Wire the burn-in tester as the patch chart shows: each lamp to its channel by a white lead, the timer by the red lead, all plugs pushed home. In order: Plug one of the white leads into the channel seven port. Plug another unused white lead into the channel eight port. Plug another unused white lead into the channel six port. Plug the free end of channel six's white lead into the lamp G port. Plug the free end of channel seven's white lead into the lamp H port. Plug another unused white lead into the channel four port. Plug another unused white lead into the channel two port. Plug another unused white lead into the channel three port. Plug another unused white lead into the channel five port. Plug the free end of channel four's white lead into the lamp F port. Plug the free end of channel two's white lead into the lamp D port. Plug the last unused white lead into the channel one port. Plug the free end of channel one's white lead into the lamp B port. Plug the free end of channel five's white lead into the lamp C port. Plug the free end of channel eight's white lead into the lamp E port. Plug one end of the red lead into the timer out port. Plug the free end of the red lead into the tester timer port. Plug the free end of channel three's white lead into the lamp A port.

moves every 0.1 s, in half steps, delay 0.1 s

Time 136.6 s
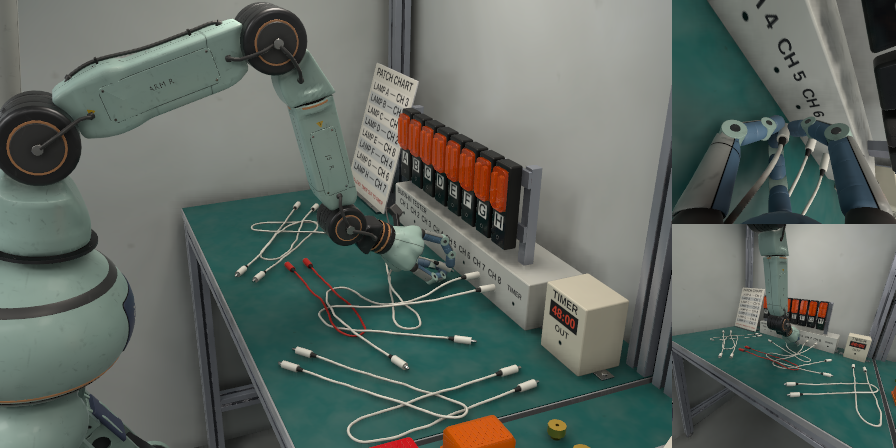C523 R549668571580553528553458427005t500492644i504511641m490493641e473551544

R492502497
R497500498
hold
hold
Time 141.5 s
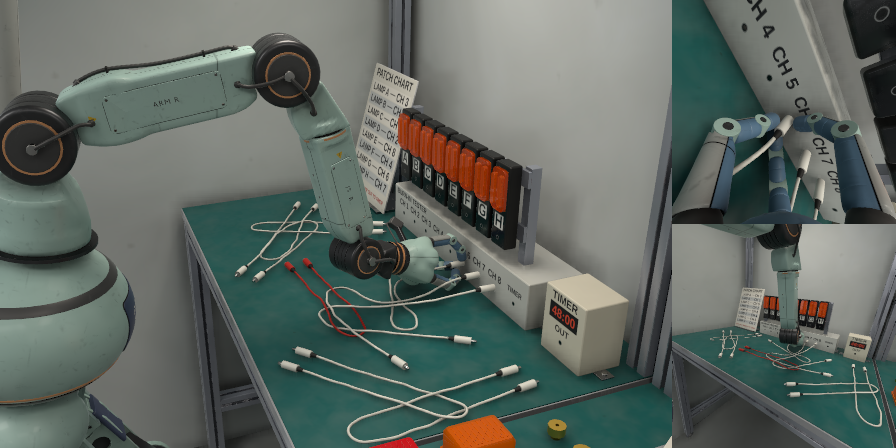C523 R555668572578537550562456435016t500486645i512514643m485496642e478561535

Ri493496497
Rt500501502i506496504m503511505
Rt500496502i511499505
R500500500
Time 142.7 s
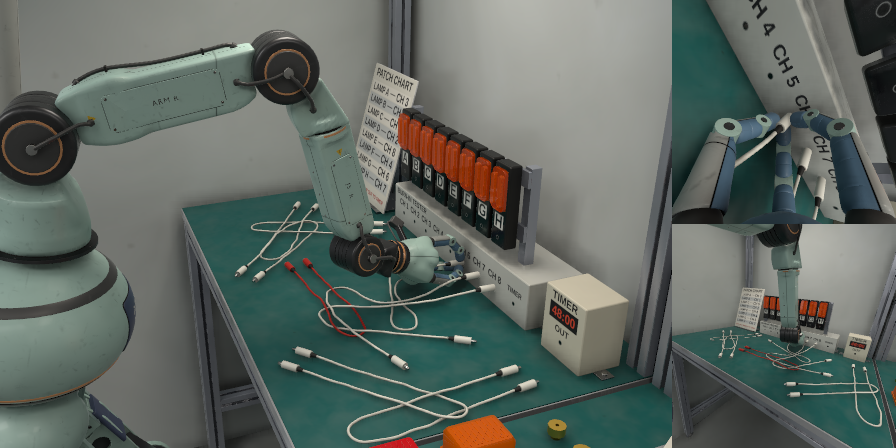C523 R555668572578538550563456435007t500487645i513508644m494503645e478561535

Rt500519489i476485483m526486478
Rt500519489i475485482m527485478
Rt500520488i473484480m528485476
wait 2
R500502500500496496500
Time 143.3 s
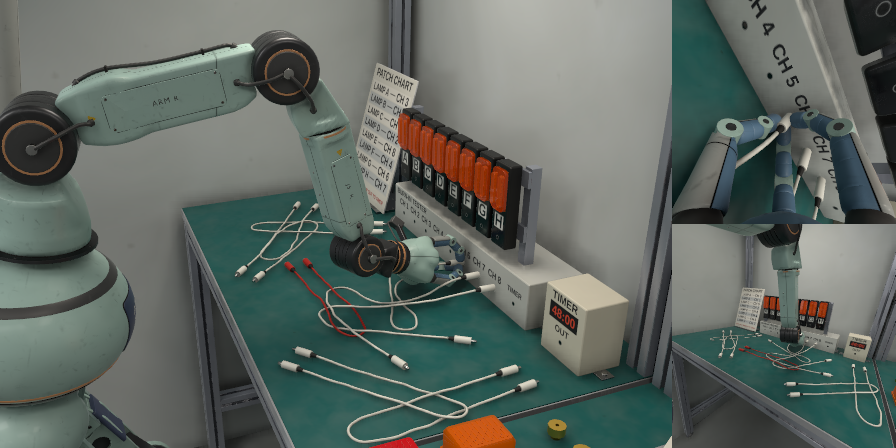C523 R555668572578537550562456435006t500488644i513508644m495502645e478561535

R502506501503492492500
R505506503503494495500
R507504504501498498500
R510504506
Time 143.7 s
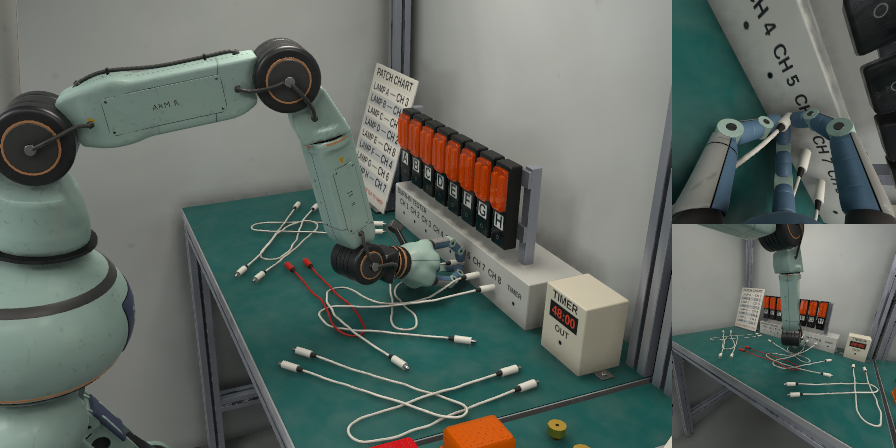C523 R555668572578533553562454436004t500489644i514508644m497501644e479564534

R514504508
R515504510
R517504511
R517504511
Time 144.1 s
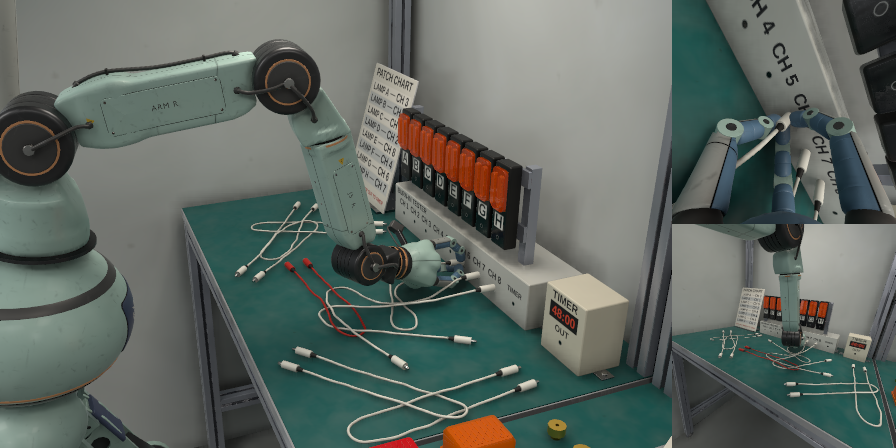C523 R556668572578533553562454437004t500489644i515506644m497499643e479564534

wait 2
R506504509
R497502505
R493502503
R492502502
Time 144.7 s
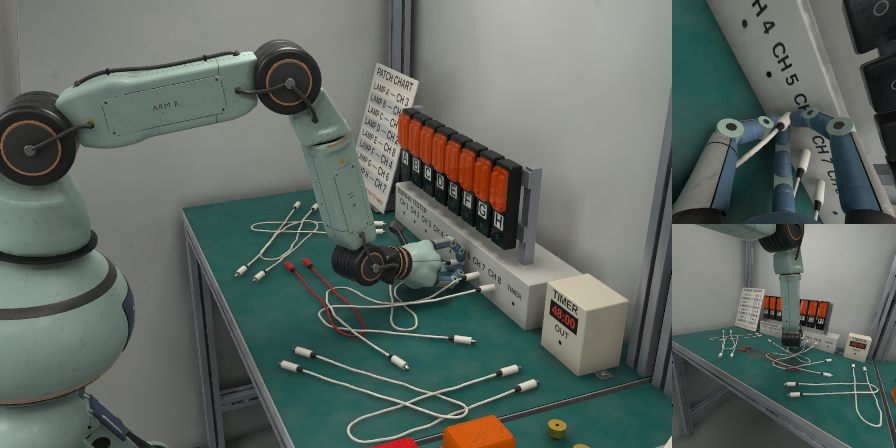C523 R556668571578533553562454436004t500489644i515507644m497500643e479564534

R492502502
hold
hold
R494506501500494496500
R497508501503492492500
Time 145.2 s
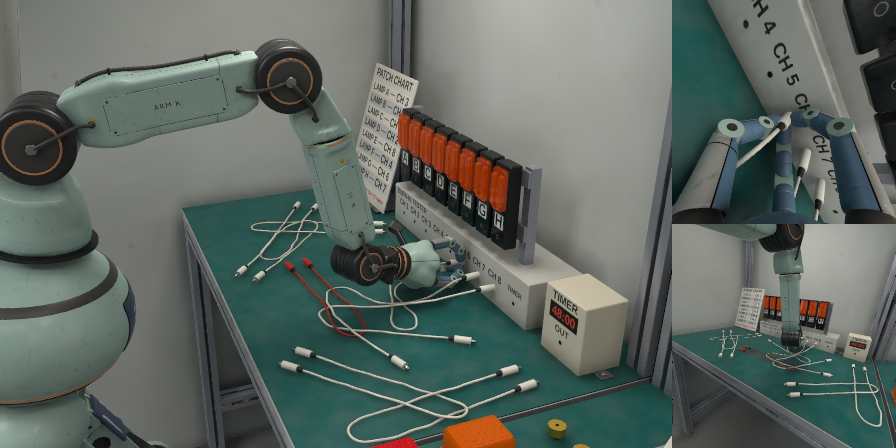C523 R555668571578533553562454436004t500489644i515508644m498501643e479564534

R500508500501494494500
R502508504
R504506505
R508506505
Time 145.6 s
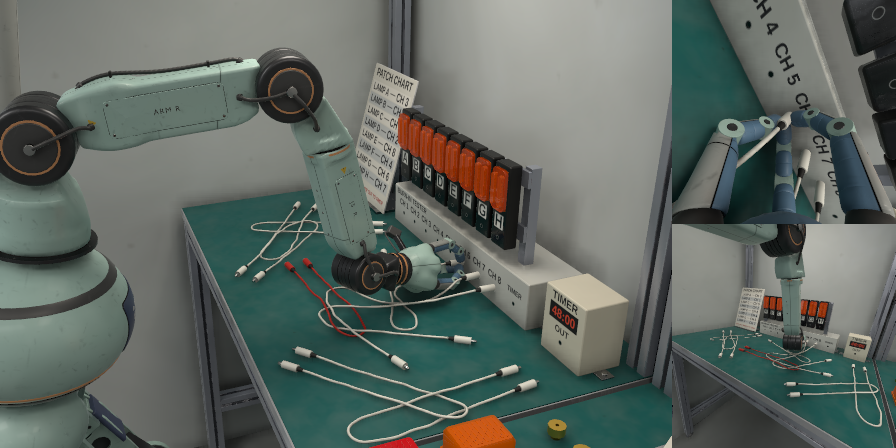C523 R556668571578528556562452438003t500490644i515507644m498501643e480567532

R512506507
R514506508
hold
hold
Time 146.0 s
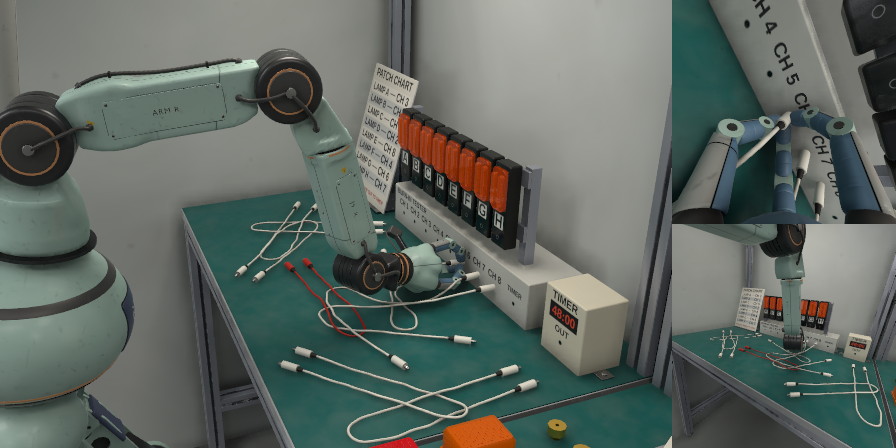C523 R556668571578528556562452438003t500490644i515507644m498500643e480568532

R501506506
R492506502
R488506500
R487506499
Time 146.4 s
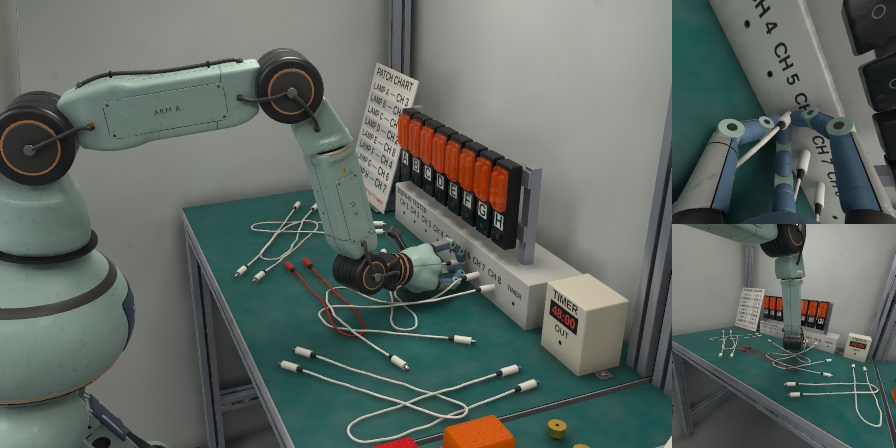C523 R556668571578528556562452438003t500490644i515507644m498501643e480567532

R487506499
hold
hold
Rt500518488
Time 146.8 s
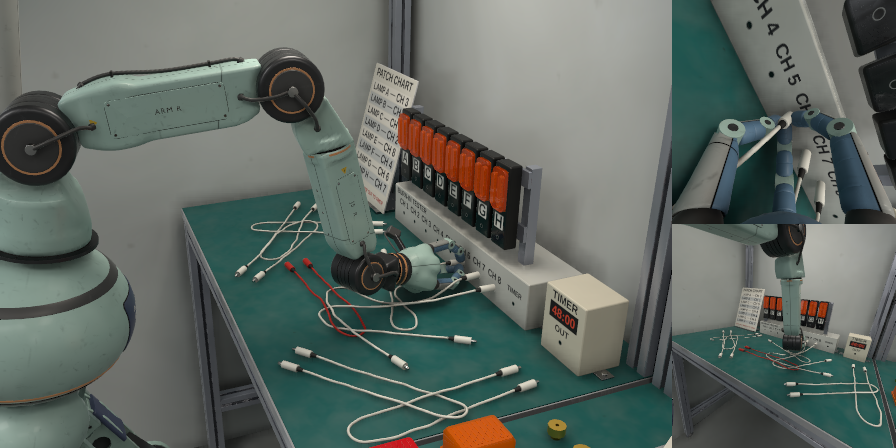C523 R555668571578528556562452438003t500491644i515508645m499502643e480567532

Rt500512493i477487486m516490486
Rt500499499i491495496m498500498
Rt500490503i502501501m485508503
Rt500488503i503502501m483509503
Rt500489503i503501501m482510504
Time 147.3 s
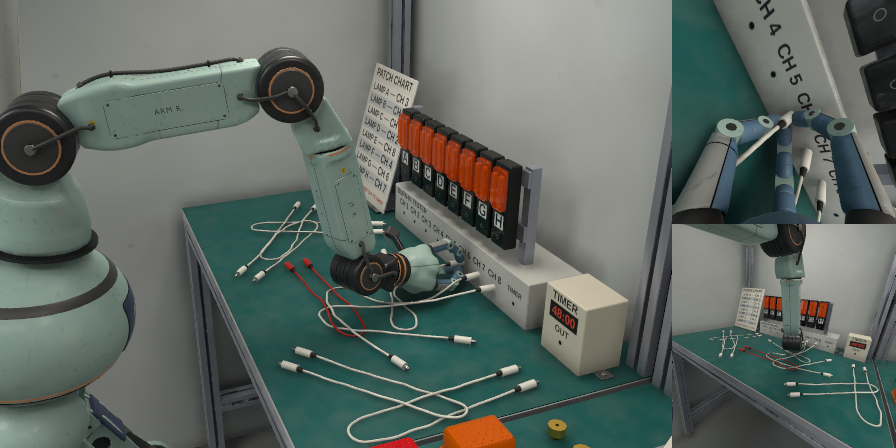C523 R554669571578528556562452438013t500485645i516511646m492505644e480567532

Rt500492502i503500501m487507502
Rm491505501
Rt500498500i501499500
R493496500t500500499m498501500
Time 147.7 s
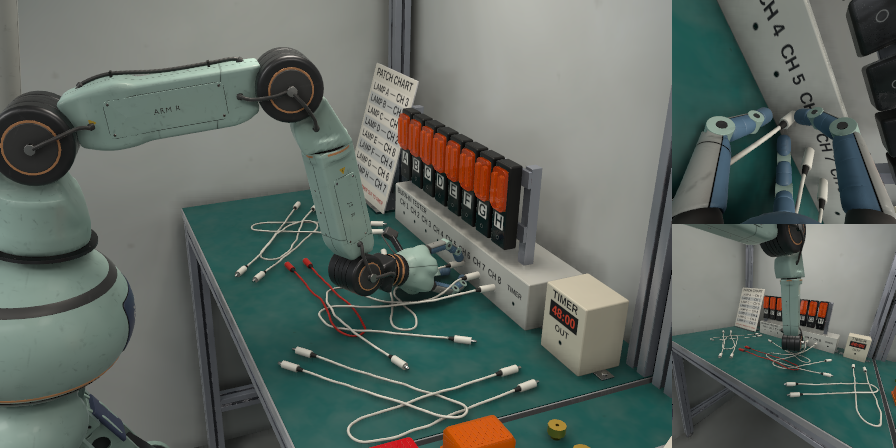C523 R554669571578529556562452438033t500475648i519511647m477513647e480567532

R487492501t500501499i499499499m501499500
Rt500503500m503498500
R497498501t500503500i499500500m504498500
Rt500503500m504498500
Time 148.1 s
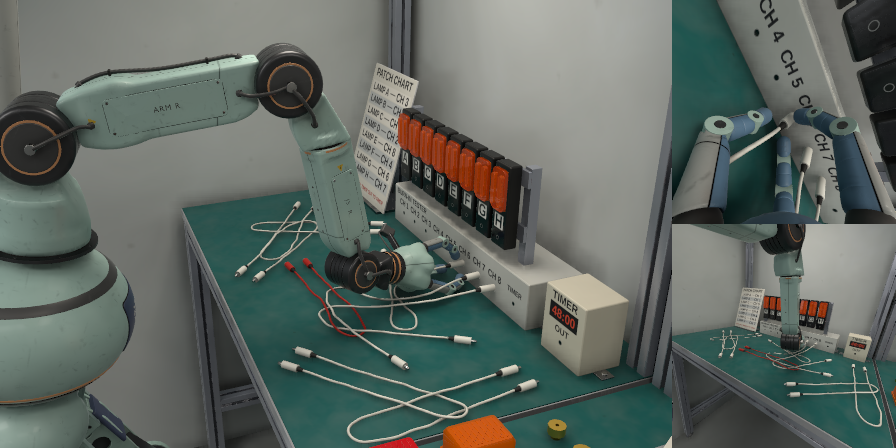C523 R552668571578529556562452438031t500477647i519510646m477513647e480565533

Rt500506499i496498500m505497499
Rt500506500m505497500
Rt500505500i495498500m505497500
Rt500505500i496498500m505498500
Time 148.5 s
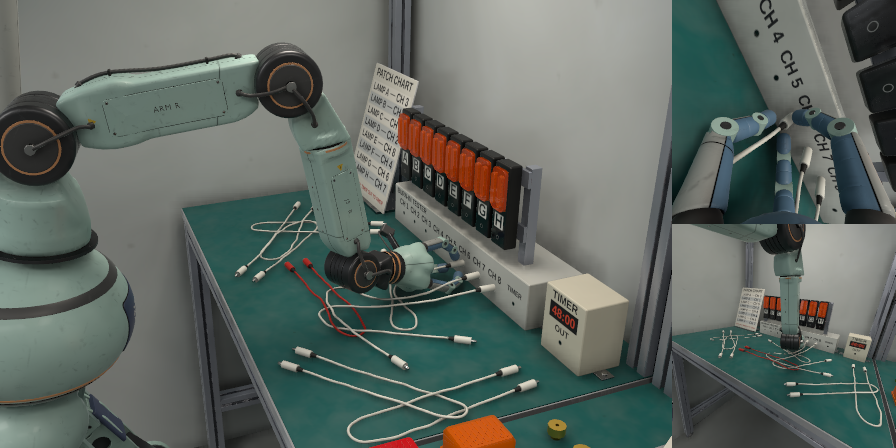C523 R552668571578529556562452438021t500483647i516509646m482510647e480565533

Rt500505500i496498500m505497500
Rt500505500i500499500m505497500
Rt500500499m505497500
Rt500499499m505497499
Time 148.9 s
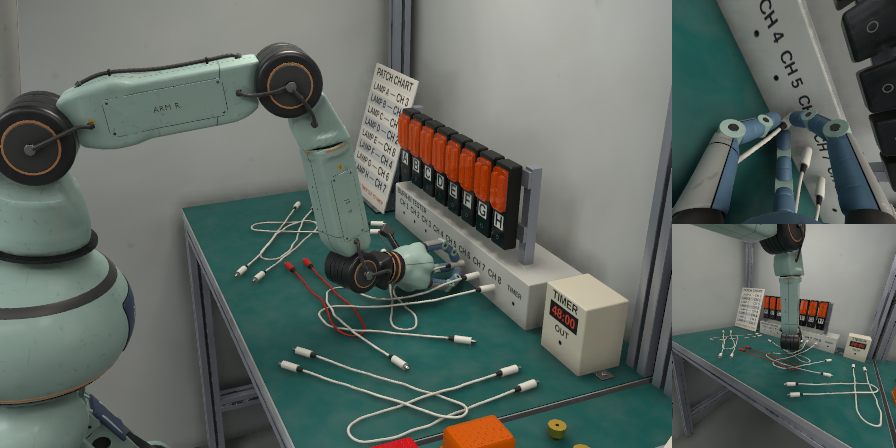C523 R552668571578529556562452438013t500487647i514508647m487507647e480565533

Rm506497499
Rm503499499
Rt500509496i487493493m512493493
Rt500519490i475486484m523487483
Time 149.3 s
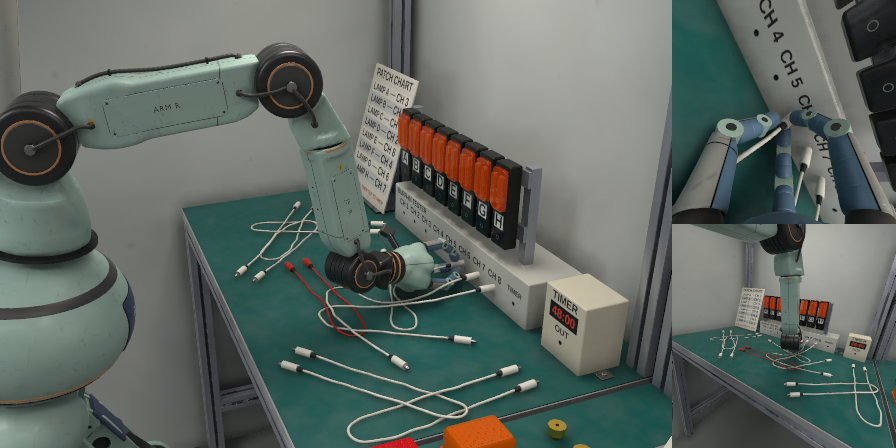C523 R552668571578529556562452438012t500486646i515508647m491505647e480565533

Rt500525484i468482474m530483473
Rt500519489i474486482m524487481
Rt500516491i477487485m522488484
hold
